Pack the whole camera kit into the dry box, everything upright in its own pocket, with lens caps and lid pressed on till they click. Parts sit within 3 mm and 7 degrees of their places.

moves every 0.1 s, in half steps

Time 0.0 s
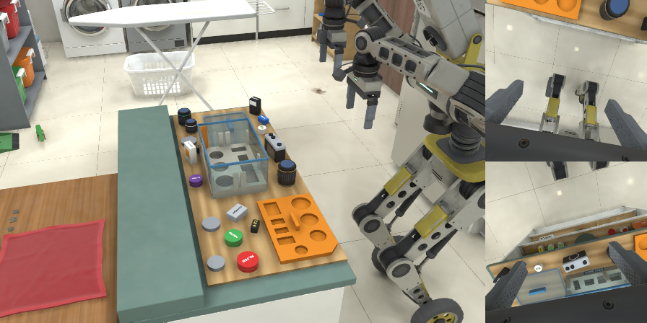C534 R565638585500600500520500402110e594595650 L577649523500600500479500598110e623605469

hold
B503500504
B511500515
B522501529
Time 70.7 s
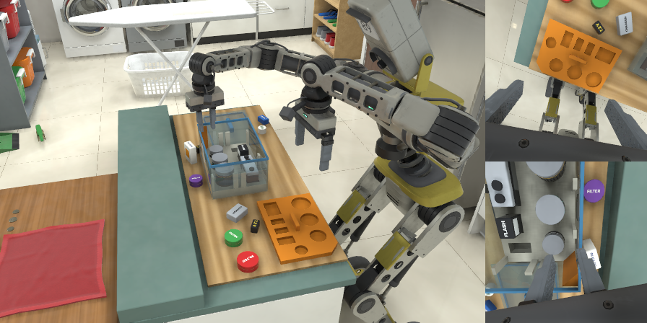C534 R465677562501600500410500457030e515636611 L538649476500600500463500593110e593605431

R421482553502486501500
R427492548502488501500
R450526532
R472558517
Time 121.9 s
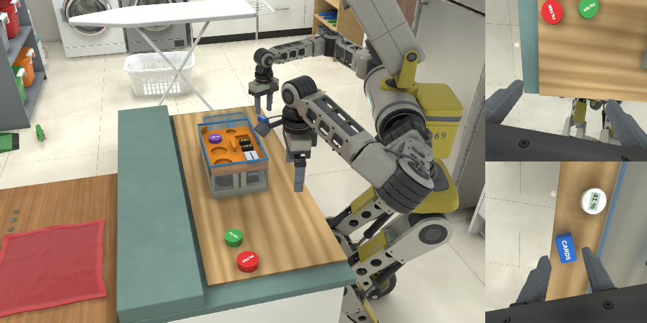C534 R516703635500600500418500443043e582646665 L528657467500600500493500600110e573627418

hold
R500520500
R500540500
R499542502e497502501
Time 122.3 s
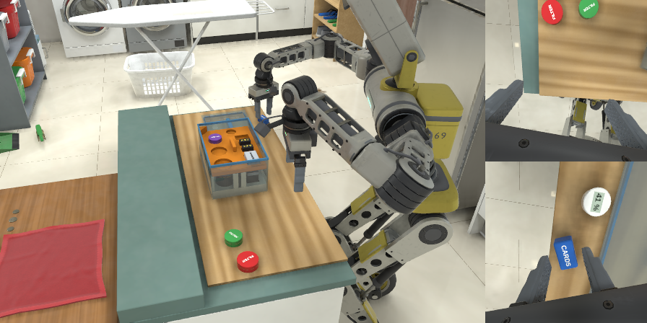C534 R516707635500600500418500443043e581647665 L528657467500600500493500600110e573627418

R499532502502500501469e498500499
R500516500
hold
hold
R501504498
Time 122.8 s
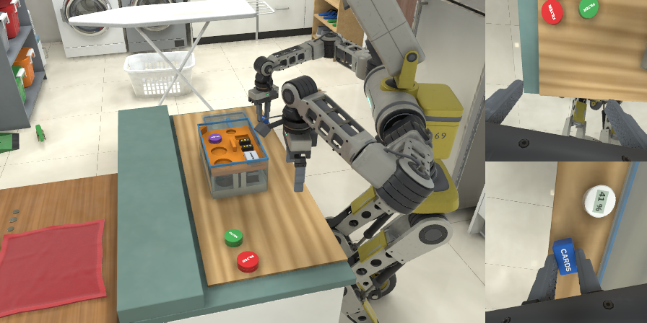C534 R515710635500600500418500443025e581647664 L528657467500600500493500600110e573627418

R498484492500504500500
R496462481500508500500
R490440465500524500500
R486432450500542500500
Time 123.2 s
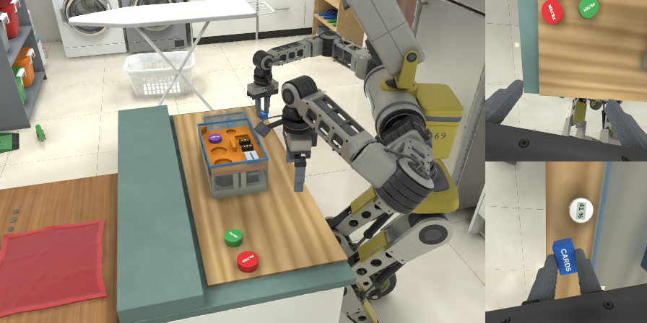C534 R514703631499600500413500450025e579645663 L528657467500600500493500600110e573627418

R483434443498556499500
R481438442500562500500
R481444442500564500500
R482446440500564500500
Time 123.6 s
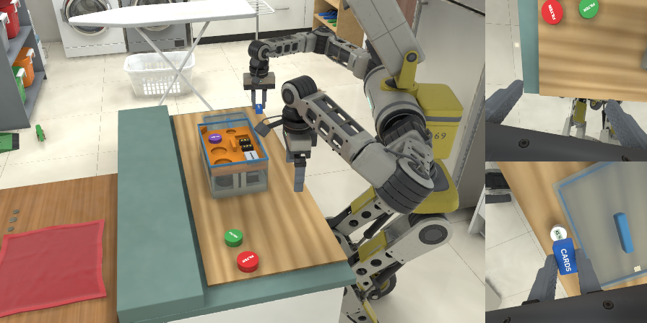C534 R510688616500600500400500500025e570641658 L528657467500600500493500600110e573627418

R481448439500564500500
R480450436500564500500e458470465
R479456433499564502500e457466460
R480464429499564502500
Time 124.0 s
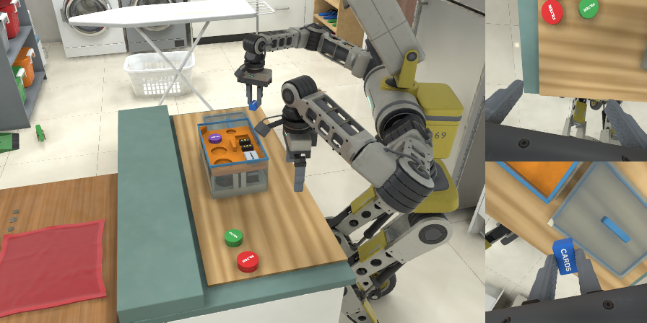C534 R506678604500600501409500541025e560634650 L528657467500600500493500600110e573627418

R478474425500564500500
R474480423500564500500
R476490421499564502500
R476498421499564502500
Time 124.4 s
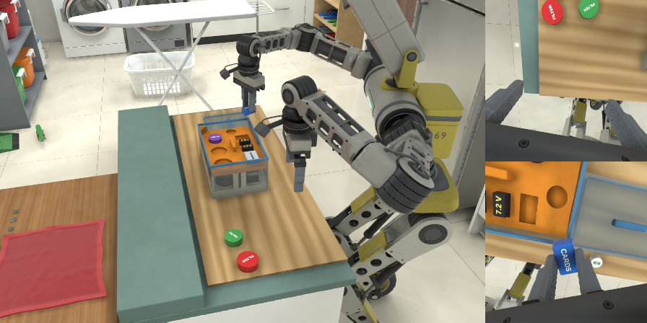C534 R501674587500600501439500579025e551630638 L528657467500600500493500600110e573627418

R475506418500558500500
R475512418500550500500
R479514433499532502500
R485510454499516502500
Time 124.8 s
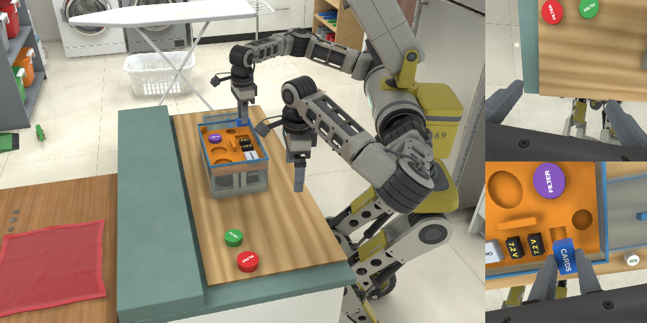C534 R496676569500600500472500596025e543630624 L528657467500600500493500600110e573627418

R492504476
R498502492
hold
hold
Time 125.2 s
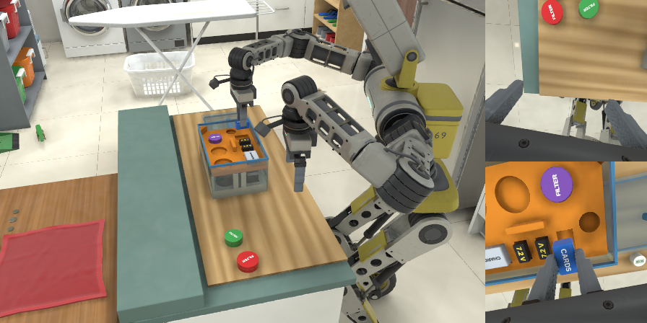C534 R495677567500600500473500596025e542630621 L528657467500600500493500600110e573627418

hold
hold
hold
R501500503
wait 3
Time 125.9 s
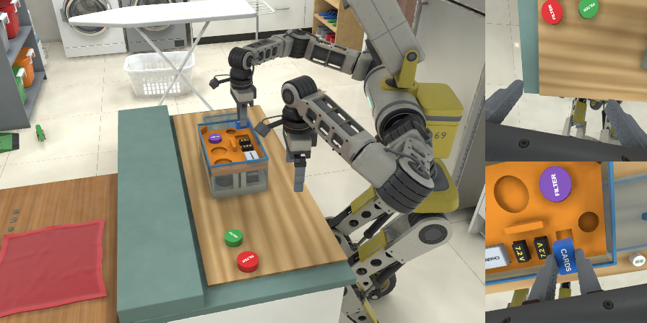C534 R495677567500600500473500596025e542630622 L528657467500600500493500600110e573627418

R500520500500506500500
R501538498500510500500
R500542500
R500536500
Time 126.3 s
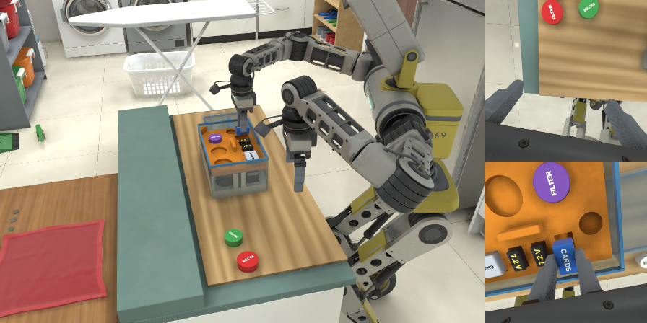C534 R496682567500600500477500597025e541633622 L528657467500600500493500600110e573627418

R500528500
R500518500
R500516500
R500514500
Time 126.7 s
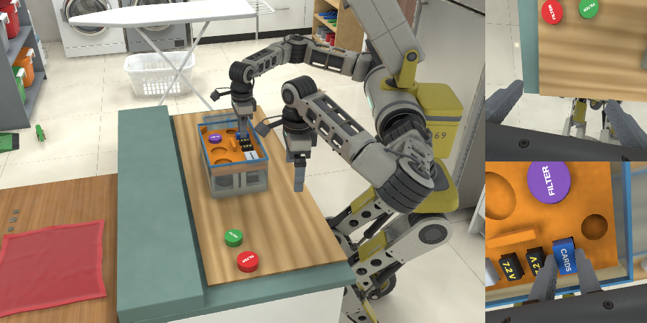C534 R496687567500600500477500597025e541635623 L528657467500600500493500600110e573627418

R500508500
hold
hold
R500500500
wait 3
R500500500500500500510
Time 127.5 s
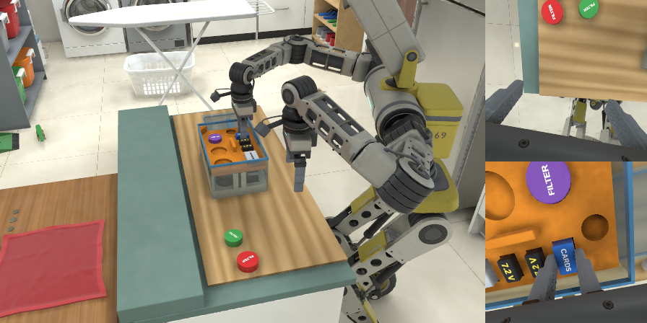C534 R496688567500600500477500597025e541636623 L528657467500600500493500600110e573627418

R500500500500500500508
hold
hold
R501492503
R503472509
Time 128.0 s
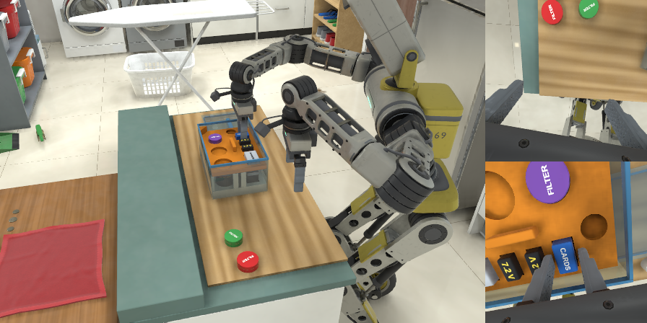C534 R496688567500600500477500597033e541635623 L528657467500600500493500600110e573627418

R509452526500502500500
R521446552500506500500
R529454575500508500517
R534472590500508500500
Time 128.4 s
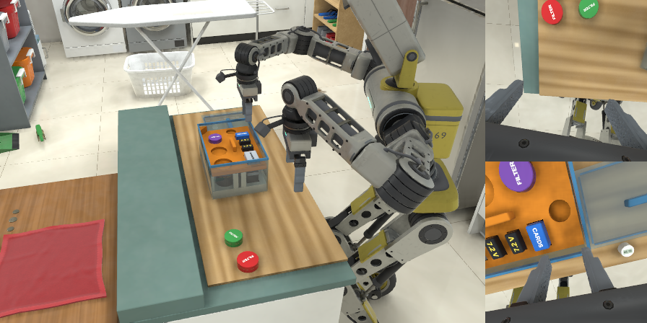C534 R500676580499600500482500598050e547631632 L528657467500600500493500600110e573627418

R536498594500508500500
R536524591501510498500
R533546587501510498500
R530564578501508498500
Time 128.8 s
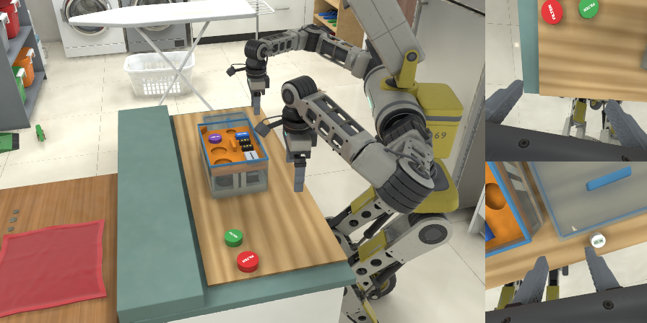C534 R507681598500600500488500599050e558634648 L528657467500600500493500600110e573627418

R527574568498508499500
R524578562500510500500
R521574555500508500500
R517558543
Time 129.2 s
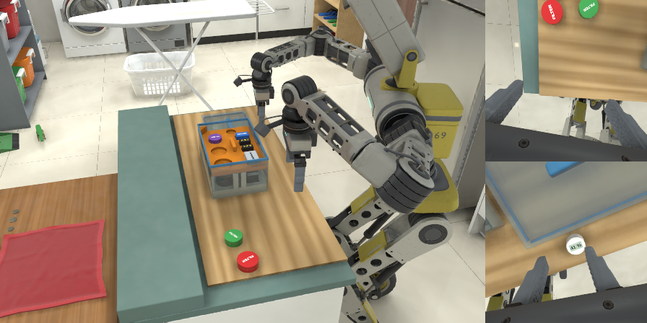C534 R512698612500600500494500600050e569642658 L528657467500600500493500600110e573627418

R512538529e522506514
R504518512
R501504503
hold
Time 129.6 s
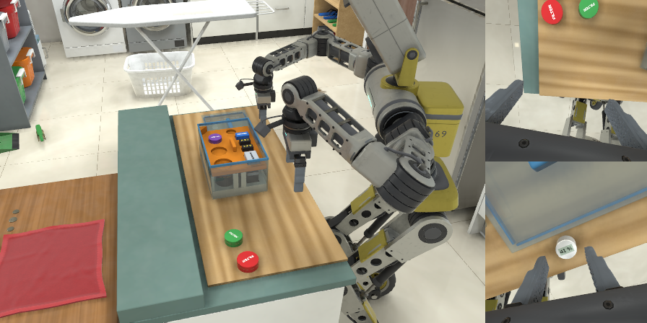C534 R514703616500600500494500600050e571643659 L528657467500600500493500600110e573627418

hold
hold
R498520499
R498540499
R500542500
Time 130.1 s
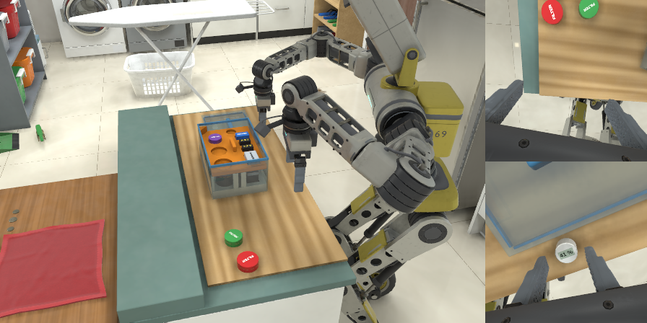C534 R514707616500600500494500600050e571645659 L528657467500600500493500600110e573627418

R499530502500502500468
R500516500
R500506500
hold
R500498500
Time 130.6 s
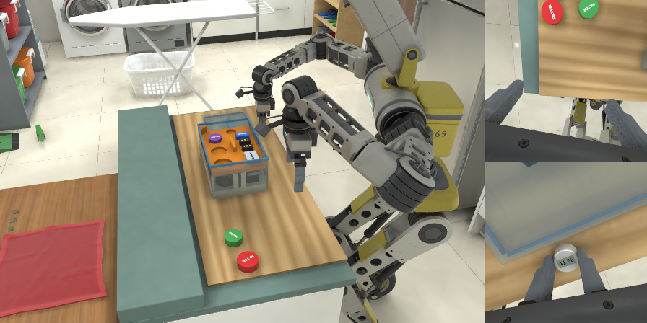C534 R514711616500600500495500600030e571646659 L528657467500600500493500600110e573627418

R499478497
R496450492500504500500
R486424481500522500500
R478412468500540500500
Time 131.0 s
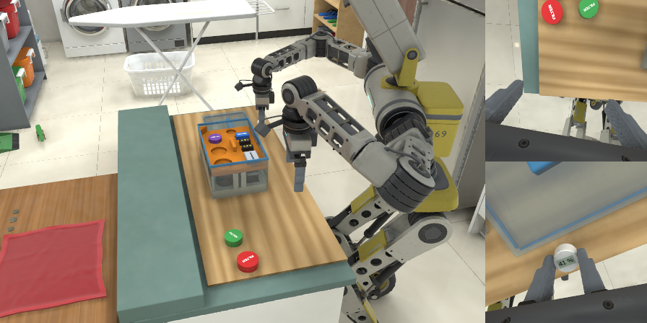C534 R512701614500600500502500600030e569643658 L528657467500600500493500600110e573627418

R470414458501552498500
R466418451501558498500e451456458
R459426442500560500500e448458451
R456434437502562501500
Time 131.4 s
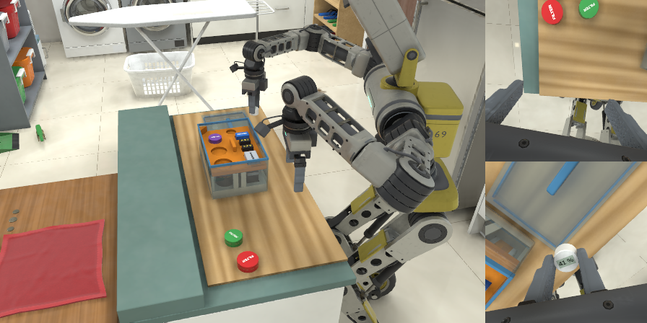C534 R505683603500600500544500590030e559635650 L528657467500600500493500600110e573627418

R450450431500562500500
R446466423499562502500
R443484419499558502500
R444498422502552501500
